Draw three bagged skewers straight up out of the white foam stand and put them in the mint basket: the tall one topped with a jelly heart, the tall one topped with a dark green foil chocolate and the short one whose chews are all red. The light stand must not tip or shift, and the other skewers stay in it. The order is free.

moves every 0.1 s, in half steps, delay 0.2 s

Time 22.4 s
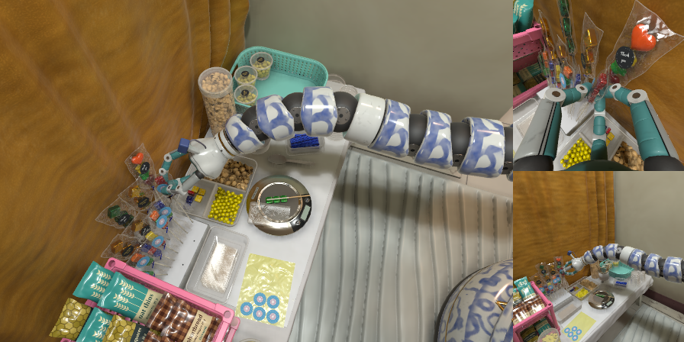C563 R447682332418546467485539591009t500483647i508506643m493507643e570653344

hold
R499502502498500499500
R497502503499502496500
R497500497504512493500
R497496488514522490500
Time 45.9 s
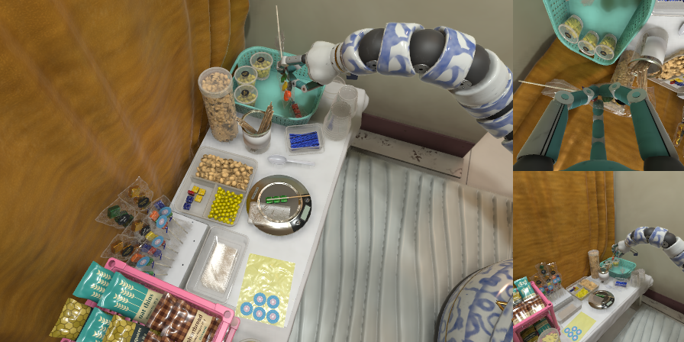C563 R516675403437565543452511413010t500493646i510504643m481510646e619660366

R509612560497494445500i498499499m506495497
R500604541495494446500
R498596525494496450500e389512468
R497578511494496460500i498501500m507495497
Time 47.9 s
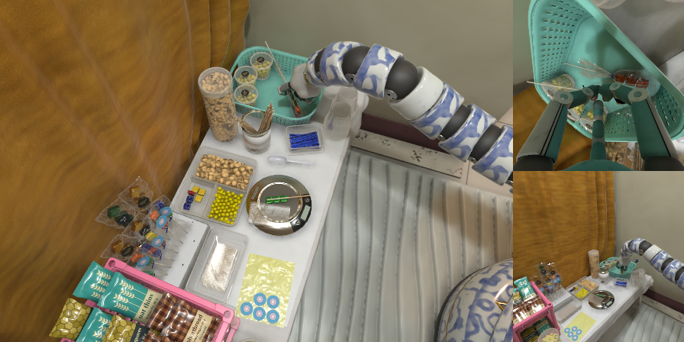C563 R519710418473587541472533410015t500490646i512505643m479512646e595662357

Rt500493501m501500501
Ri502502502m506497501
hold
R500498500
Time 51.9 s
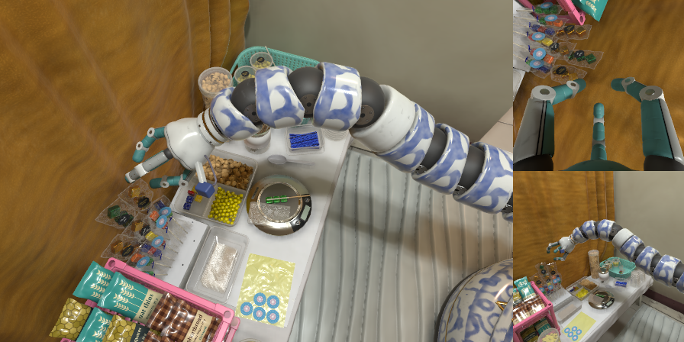C563 R443646319417551477445423530044t500470647i526515646m474515647e563634324

R464542480500502502500
R477532491
hold
R495508497
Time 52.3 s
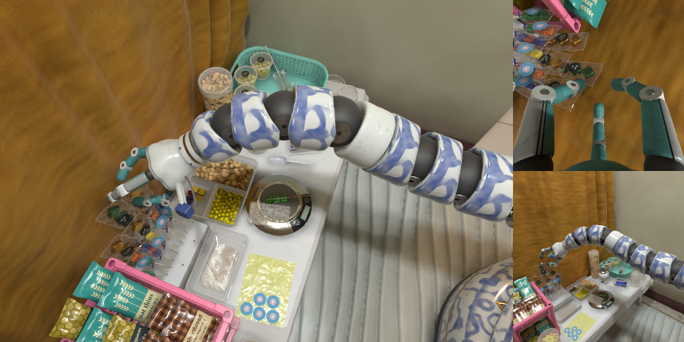C563 R437652314416550477445423531044t500470647i526515646m474515647e559633319

hold
hold
hold
R497508497
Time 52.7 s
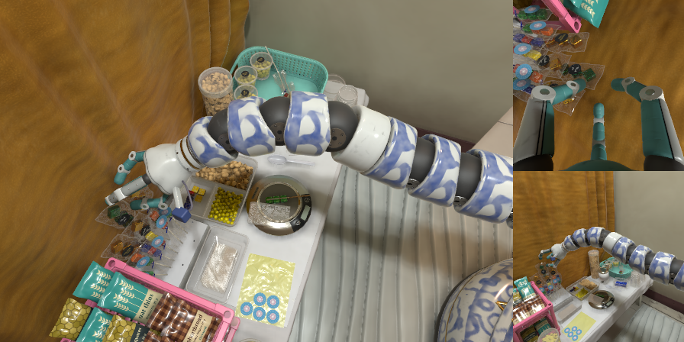C563 R436653314416550477445422531044t500470647i526515646m474515647e559633318

R492516492
R488524486
R486526485
R486526485
R486524487
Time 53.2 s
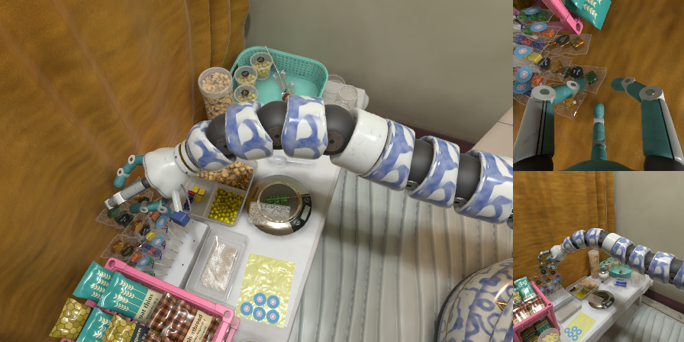C563 R435656312416550477445422531044t500470647i526515646m474515647e558633317

R488526486
R488526486
R488524486
R489518490
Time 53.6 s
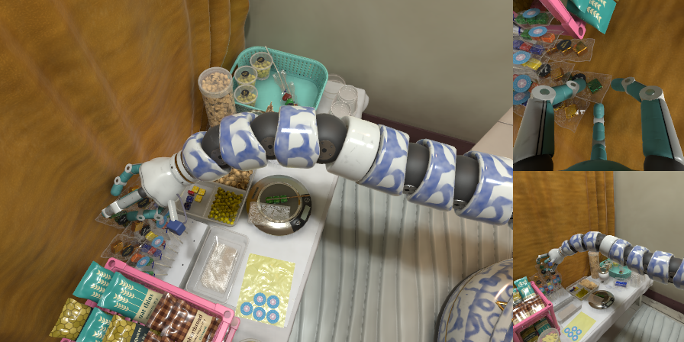C563 R432660310416550477445422531044t500470647i526515646m474515647e556633315

R494512493
hold
hold
Rt500505500i496498500m505497500
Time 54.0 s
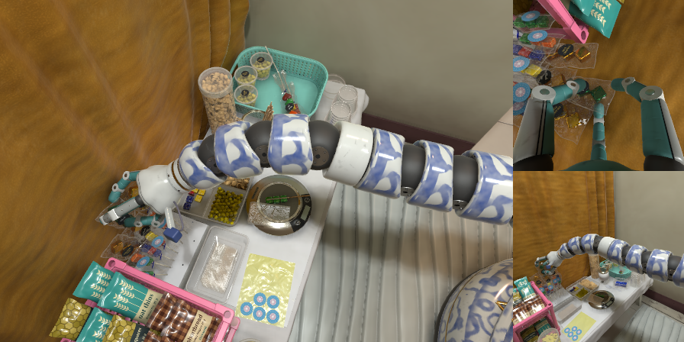C563 R431663308416550478446422531044t500470647i526515646m474515647e555633315

R500502500
Rt500505500i496498500m505497500
Rt500505500i496498500m505497500
Rt500505500i496498500m505497500
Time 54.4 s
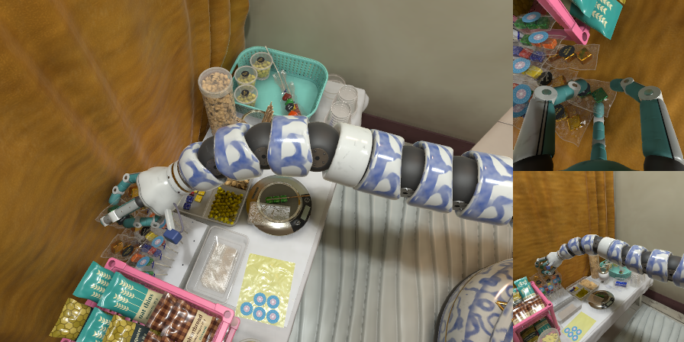C563 R431663308416550478445422531036t500474647i523513646m478513647e555633315

Rt500505500i496498500m505497500
Rt500505500i496498500m505497500
Rt500505500i496498500m505497499
Rt500505500i501500500m501499499
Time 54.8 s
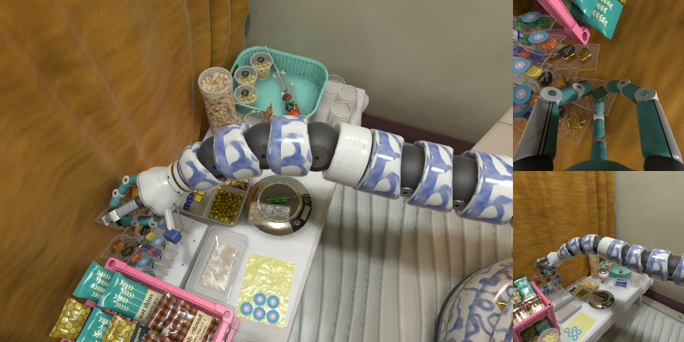C563 R431663308416550478445422531026t500480647i519511647m483510647e555632315

Rt500505500i500500499
Rt500501500i497498499m503498499
Rt500502498i494497498m507496497
hold
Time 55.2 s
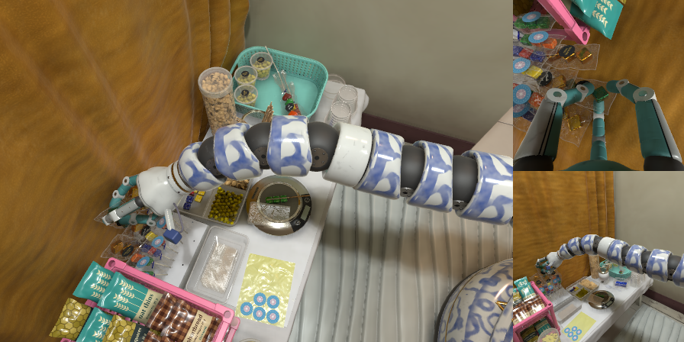C563 R431663308416550478445422531022t500485647i519511647m483510647e555632315

R502500501t500503498
hold
R503500503500500502500m506497498
hold
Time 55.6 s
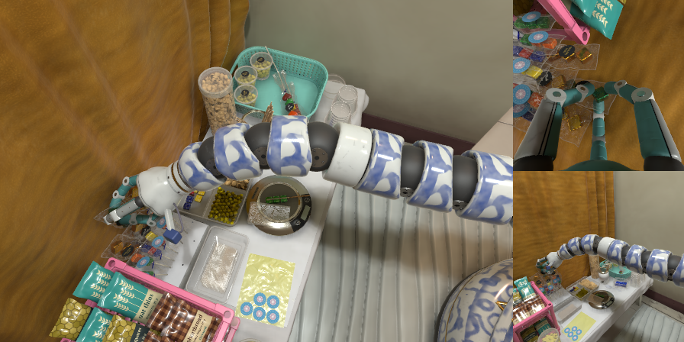C563 R431663308416550478445422531019t500484646i516509646m485509647e555633315

R503500503
R502500501500500502500
hold
Rm505495498
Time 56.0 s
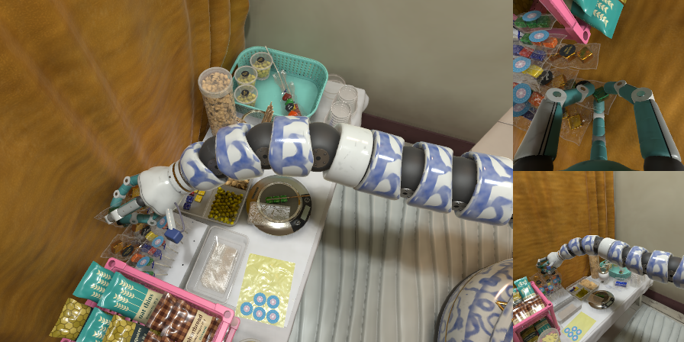C563 R431663309416549478446422531018t500485646i516509646m485509647e556634315

hold
hold
R500496500
Ri497501499
R500492500
